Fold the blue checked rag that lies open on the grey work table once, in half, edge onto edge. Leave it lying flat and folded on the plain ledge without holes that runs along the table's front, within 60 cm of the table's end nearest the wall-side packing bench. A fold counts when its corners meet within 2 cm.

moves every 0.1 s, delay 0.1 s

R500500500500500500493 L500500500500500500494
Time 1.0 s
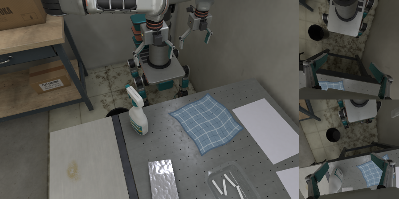C555 R507641405500600500595500530144e423573408 L564659455500600500595500530144e622535470

R502501496500503500500 L497500492500501500500
R506504489500507500482 L493501481500504500482
R511507479500513500500 L487501464500507500500
R516511469500519500486 L481502448500511500486
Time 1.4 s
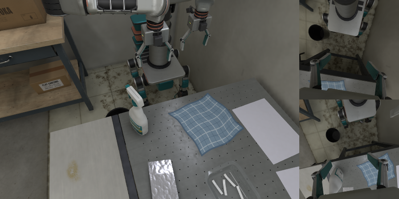C555 R508642402500600500597500525126e424573407 L562659451500600500596500528126e622536468

R520514461500523500500 L482502436500515500500
R522516455500527500483 L487503430500519500483
R524517452500529500500 L498503427500524500500
R525517450499531500483 L511503427499529501483
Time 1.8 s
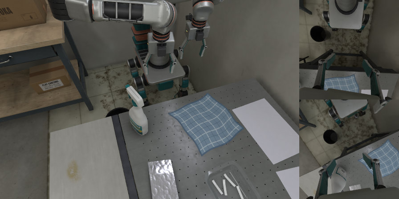C555 R515646389500600501600500498097e432577404 L558660431501600501600499510097e620547460

R526518448499532500500 L521503427499533501500
R527518446499533500483 L529504428499535501483
R528519445499533500500 L533504428499537500500
R528519445499533500482 L535504428499538500482
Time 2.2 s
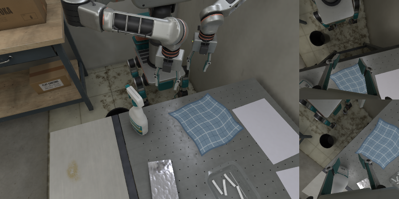C555 R523652373499600501594501465068e444581402 L565661408500600501597501474068e625561456

R528519445499533499500 L536504427499539500500
R527519445498534499484 L536503427499538500483e490542486
R527518446498533500500 L535503429499538500500e481540485
R526518448498532500500 L533503432498536499500
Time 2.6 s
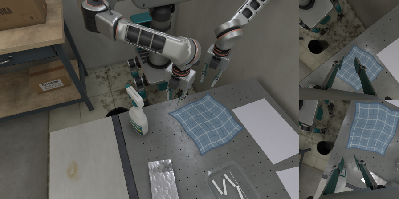C555 R531658356500600501575501434039e461586401 L576662386499600501578501438038e623574452

R524516454499529500493 L530503439498533499494
R520513462499524500500 L525503450498527499500
R514509473499517500500 L517502465498520500500
R508505484 L510501479
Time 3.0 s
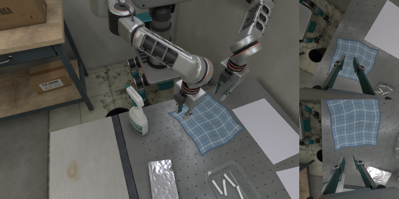C555 R538662344500600502554502416032e482591405 L584663369499600501555501417032e613585447

hold
L501500496499502499500
hold
R501500499499500500500
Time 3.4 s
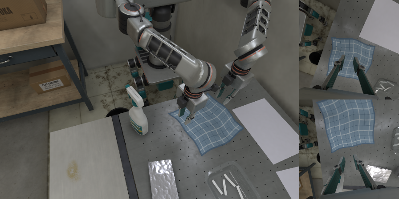C555 R539663342500600501551501414032e486591406 L585663367500600500551500414032e611586447

hold
hold
hold
R500503500 L500503500e502507500
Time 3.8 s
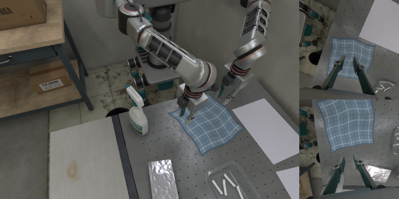C555 R539663342500600500551500414032e485591406 L585663367500600500551500414032e611586447

R500512500e496508496 L499512501e506526499
R500524501501500500500e493515493 L499524501501500500500e510546498
R499535501e490522488 L500534501e512561496
R500539500e488524486 L501538499e512565496
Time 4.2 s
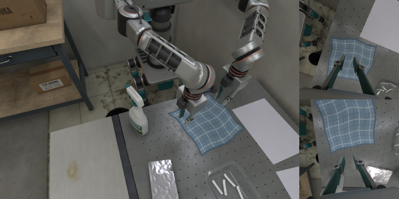C555 R539668342500600500551501414032e484595405 L585668368500600501551501414032e613597446

R500534500e486522485 L502534499e514560495
R500524500e484516483 L501525499e515552495
R500512500e483508484 L501513499499500500500e515541495
R500503499499500499500e488501489 L501503498e510526496
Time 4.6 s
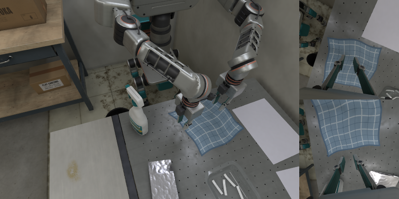C555 R539677342500600501551501414032e479601400 L585678367500600501551501414032e617614445

hold
hold
R499500501500500500500
hold
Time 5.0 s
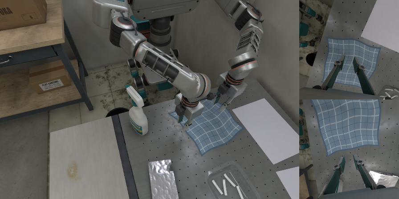C555 R539676342500600499551499414032e477600398 L585676367500600500551500414032e619617444

hold
R501501501 L501501501
R507504501 L507504503
R514509501500501500500 L515509504
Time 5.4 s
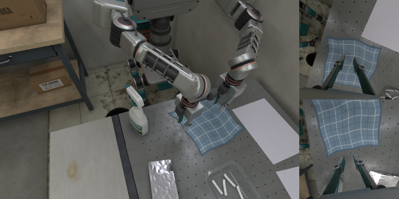C555 R539677342500600500551500414032e478600399 L586677367500600500551500414032e619617444

R523514502 L524515506
R529517503500502500500 L530517508
R528519503 L529519508500501500500
R524520502 L524520507
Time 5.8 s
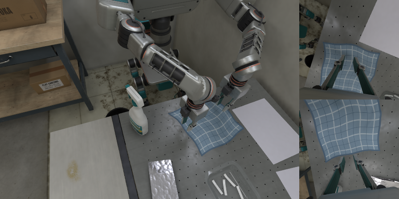C555 R547681343500600500550500413032e488605402 L593682369500600500551500414032e625621447

R516519501 L517518504
R510515500500500500500 L510515502
R505510500
hold
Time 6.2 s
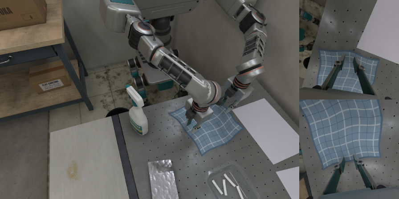C555 R551687343500600500550500413032e496609405 L598687370500600500550500414032e628624449

L501502500
hold
hold
R500502500 L501501500
R501503500 L501502500
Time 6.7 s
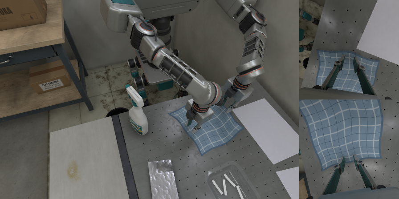C555 R551687343500600500550500413032e496610406 L598687370500600500550500414032e628624449

R501504499 L501504499
R502505499 L501506499
R502506499 L501507499
R502507500 L501507499
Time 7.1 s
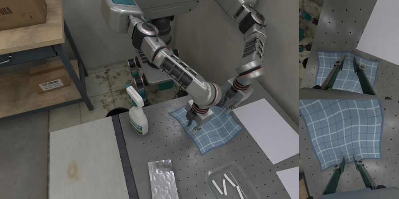C555 R552689343500600500550500413032e499611407 L598689370500600500550500414032e627625449

R501507500 L500508500
R500508500 L500508500
R500509500 L500508500
R500509500 L500508500
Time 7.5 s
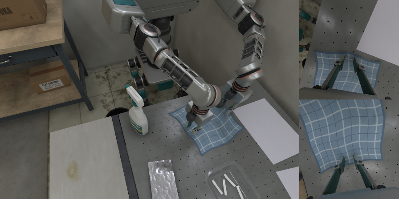C555 R552691343500600500550500413032e500613408 L598691370500600500550500414032e627626449

R500508500 L500508500
R500500500 L500500500
hold
hold
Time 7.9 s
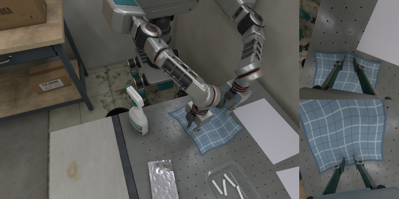C555 R552691343500600500550500413032e501614409 L598691370500600500550500414032e627626449

hold
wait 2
R500501500 L500502500
R500503500500500500493 L500503500500500500493
L501503499
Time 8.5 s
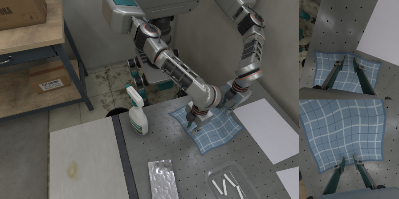C555 R552691343500600500550500413032e501614408 L598691370500600500550500414032e627626449

R501503499500500500490e512506508 L501503499500500500490
R500503500500500500493e504503502 L500504500500500500490
R500503501500500500490e497500497 L499504501500500500490
R499503500 L500504501
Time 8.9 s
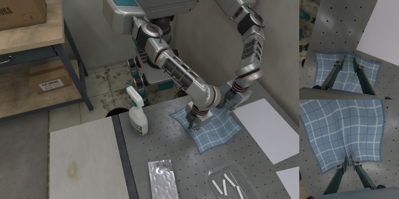C555 R552692343500600500550500413012e502614409 L598691370500600500550500414032e627626449

R500503499500500500496e514506509 L500504500
R500503499e509505505 L501504500500500500490
R500503500e499501499 L500505501500500500490
R499504500e502502500 L500504500500500500493
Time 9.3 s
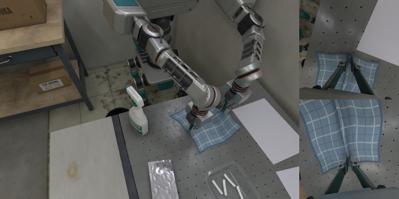C555 R552692343500600500550500413008e503615410 L599691370500600500550500414012e627626449

R499504500e518508511 L500505499500500500494
Re526511519 L501504500
R500504501 L500504501
R500504500 L501504500
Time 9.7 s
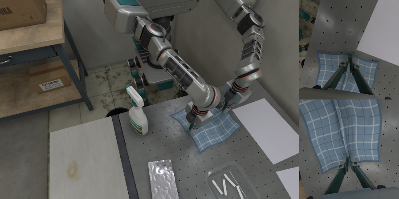C555 R552692343500600500550500413008e508617414 L598692370500600500550500413007e627626449

Re483495487 L501504498
Re476493482
hold
hold
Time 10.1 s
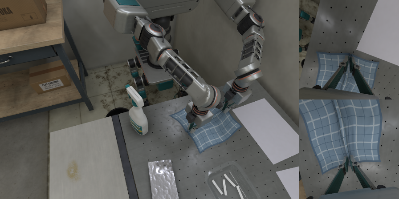C555 R552692343500600500550500413008e504615411 L598692370500600500550500414007e626626449

hold
L501504499
hold
hold
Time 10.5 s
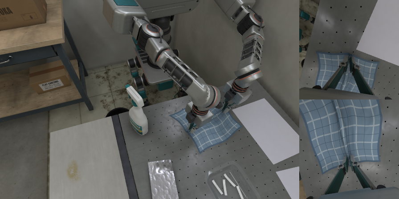C555 R552692343500600500550500413008e503615410 L598692370500600500550500413007e626626449

hold
R501495499500500500500 L501495499499500500500
R501484497499500499500 L501485498498500499500
R500470496496502498500 L502470494496501498500
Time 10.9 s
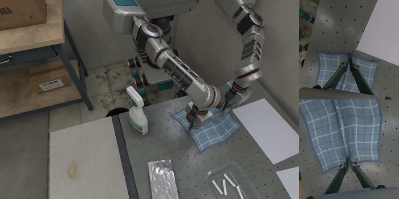C555 R552691342500600500550500413008e501614409 L599691370501600499550499414007e627626449

R497456494493503497500 L501456490493503497500
R493448494490506495500e440453474 L500448483490506495500
R491445492488509493500 L499446475487510494500
R487450491485513493500 L497450468485513493500
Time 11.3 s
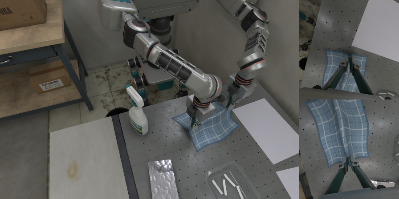C555 R551676340504599490545489411008e485601401 L599677365505599490546489412007e629620449

R482457491484515493500 L493456464484514493500
R480465492483516493500 L489465463483515493500
R478472490484516493500 L488472461482516494500
R478479486484516494500 L486479455482516495500
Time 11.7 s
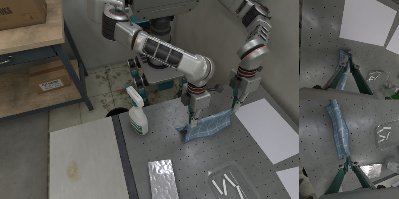C555 R545664337508595471529470409008e468590398 L597664354509596472530471409007e627615447

R477485480485515495500 L484484450483516496500
R477494478487514497500 L483493450485515497500
R478502480490513498500 L483502456488513498500
R483514498497509499500 L486514480495510499500
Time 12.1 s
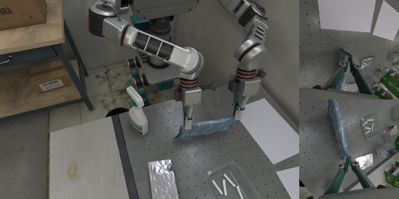C555 R538661331507590457513456411008e460588397 L592661339506590457514456411007e620615444

R488524519504506501500 L489525508503506500500
R492535537511503501500 L492535532510503501500
R494542548515501502500 L494543546515501501500e515519508
R494546553518500502500 L495546552517500502500
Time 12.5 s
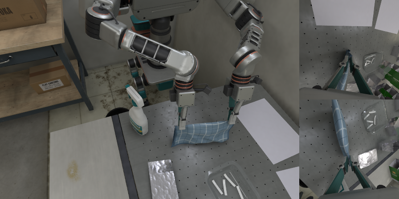C555 R535669338504593462509462408008e457591397 L588669344504592462509461408007e621620445

R494547555519500502500 L495548556519500502500
R495545555519500502500 L496545555519500502500
R496541552517500502500 L496542553518500502500
R496534545515500502500 L496535545516500501500
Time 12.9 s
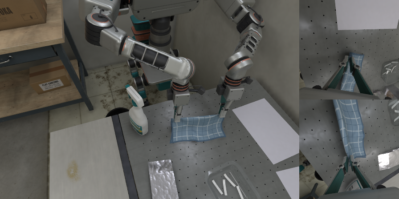C555 R533683355502598481510481402008e456597396 L587683361502598479510479403007e625626448

R497527536512500501514 L497528537513500501515
R497517524 L498518525509500501500
R498509515505500500520 L499510516506500501521
R499503509 L499503510
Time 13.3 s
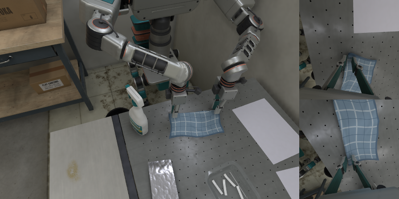C555 R532690364501600491510491401028e455600396 L586690370501599490510490401028e627629450

R499499506 L499499506
R500498504 L500498504
hold
R500499501
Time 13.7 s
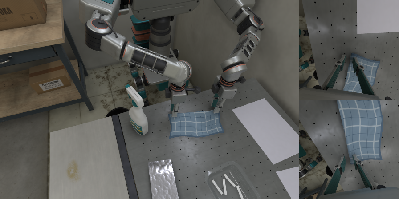C555 R532690366501600492510492401028e454600396 L586690372501600491510491401028e628629450

hold
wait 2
R500490500500499500505 L500489500500500500503
R501480499500497500507 L499479500
R502476496500488501500 L500472498
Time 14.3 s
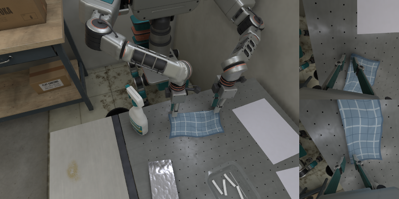C555 R532689366501600492510492401028e454599396 L586688372501600492510491401028e628628450

R504480493501477501504 L500472496
R505487489501465502500 L501475493
R506493487502458502500 L500478491
R506495485502454502500 L501480491
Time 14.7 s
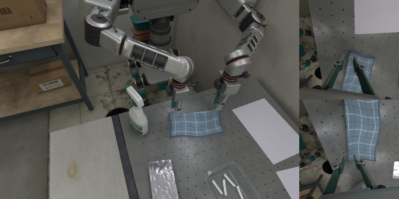C555 R533682364502600493534493406036e456595396 L586680370501600491510491401031e627623448

R506496485501452502503 L501480491
R507497485501451502500 L501481490
R506498485501451502500 L501481490
R507497485502451502500 L500480490
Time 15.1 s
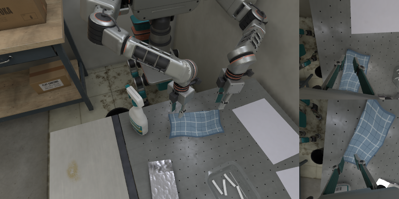C555 R535681359502600496575495434039e460595396 L586674367501600492510491401031e625619447

R507497485502451502500 L501481491
R507498485501452502500 L501481490
R506500485501454502503 L500482491
R505506488501462502500 L501484492
